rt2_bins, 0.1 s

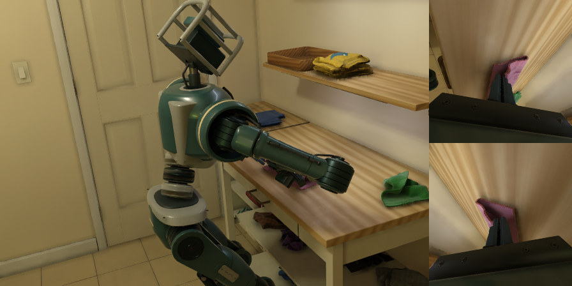R 381 -32 817, 63 40 -67, -70 -8 -71, 3. L 341 198 819, 65 -31 -69, 75 7 66, 3. Base. Camera -376 -1358 1524, 30 89 -33, 93 -35 -9

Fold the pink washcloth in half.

0 128 128 129 128 128 128 213 128 128 127 128 130 128 214 128 128 128
